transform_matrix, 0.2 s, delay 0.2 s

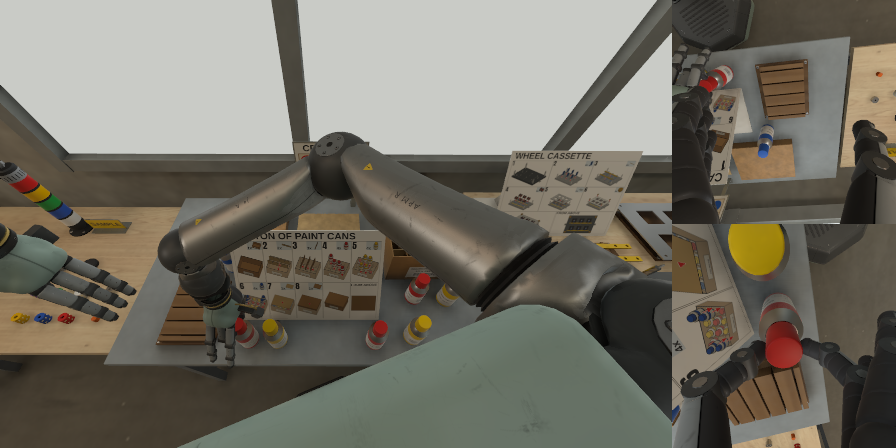R 387 148 142, -8 5 -100, -87 48 9, 28, tips 0 -24 144, 23 87 141, 0 21 146, -23 80 144. L 440 341 374, -1 0 -100, 50 86 -1, 126, tips 0 76 145, 23 -74 147, 0 -74 147, -23 -74 147. Base. Camera 126 -22 803, 57 -21 -79, -34 -94 0
right matrix: -0.479 -0.874 -0.081 0.387 -0.878 0.477 0.049 0.148 -0.004 0.095 -0.995 0.142; gripper: 0.028; thumb: 0.000 -0.024 0.144; index: 0.023 0.087 0.141; middle: 0.000 0.021 0.146; ring: -0.023 0.080 0.144
left matrix: -0.864 0.503 -0.012 0.440 0.503 0.864 -0.002 0.341 0.009 -0.008 -1.000 0.374; gripper: 0.126; thumb: 0.000 0.076 0.145; index: 0.023 -0.074 0.147; middle: 0.000 -0.074 0.147; ring: -0.023 -0.074 0.147
base: 0.000 0.000 0.000

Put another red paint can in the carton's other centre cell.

right matrix: -0.487 -0.869 -0.082 0.387 -0.873 0.485 0.049 0.148 -0.003 0.095 -0.995 0.158; gripper: 0.013; thumb: 0.000 -0.011 0.141; index: 0.023 0.088 0.141; middle: 0.000 0.003 0.140; ring: -0.023 0.079 0.145
left matrix: -0.864 0.503 -0.012 0.440 0.503 0.864 -0.001 0.341 0.010 -0.007 -1.000 0.374
